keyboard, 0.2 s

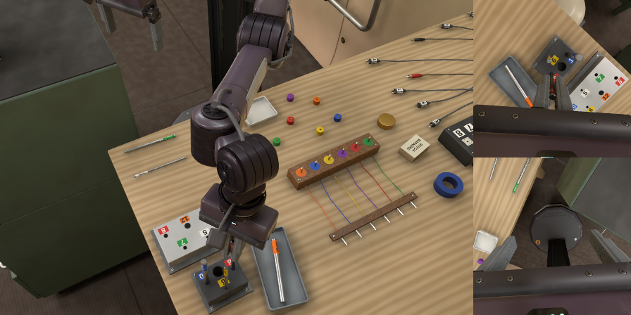R -210 570 720, 0 100 0, -89 0 47, 110. L -3 667 282, -10 98 -19, -88 0 47, 7. Camera 784, 1 81 58, 100 -1 0

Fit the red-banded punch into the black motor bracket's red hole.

L> f6 x7
